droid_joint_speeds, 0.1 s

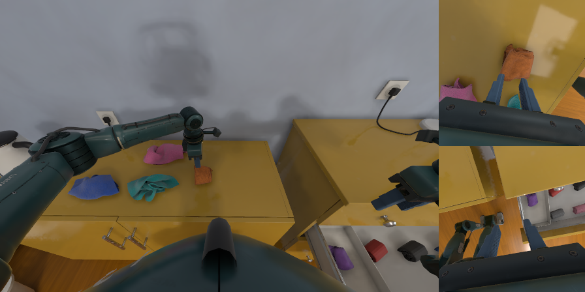R joints 55 112 -49 139 101 -81 32, 260 -383 482, 9 0 -100, -1 -100 0, 45. L joints 75 23 -85 81 76 -86 -27, 511 88 337, 1 0 -100, -100 -8 -1, 30. Torso joints 427. Base. Head 0 43. Camera 112 0 797, 73 0 -68, 0 -100 0

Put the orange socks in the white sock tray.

[0.01, 0.01, 0.00, 0.01, 0.00, 0.00, 0.00, 0.59, 0.00, 0.01, 0.01, 0.01, 0.02, -0.01, 0.02, 0.73, 0.000, 0.000, 0.000, 0.00, 0.00, 0.00]
